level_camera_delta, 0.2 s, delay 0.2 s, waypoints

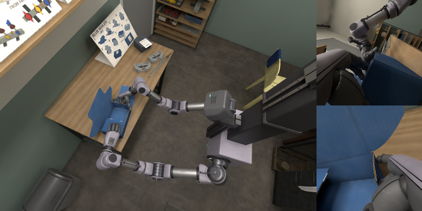R -152 1061 463, -10 58 -81, -91 27 31, 96, tips 26 -30 115, 29 136 105, 5 40 64, -11 38 58, -27 36 54. L -189 1048 288, -26 70 67, -47 52 -72, 79, tips 15 -3 125, 26 -102 125, 5 -91 125, -15 -91 122, -37 -92 108. Base. Camera 1940, 9 90 42, 99 -10 0

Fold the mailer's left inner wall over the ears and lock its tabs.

R501506499500500500492t494502501i500499502m500500499r500500501l500499500 L498504501491495503491t500493500i500505501m500501500l501502500 B500500500
